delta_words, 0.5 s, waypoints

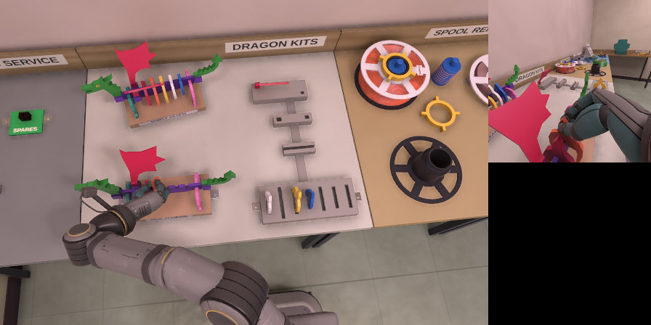R -186 841 262, -6 70 71, 99 -4 12, 2, tips 14 32 104, 17 46 106, 3 46 105. Base. Camera 981, 3 93 35, 100 -3 0

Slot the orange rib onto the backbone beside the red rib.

R down 12 near 1 tipaway 1 tipright 1 close 2t500504499i500497499m500499500 B500500500
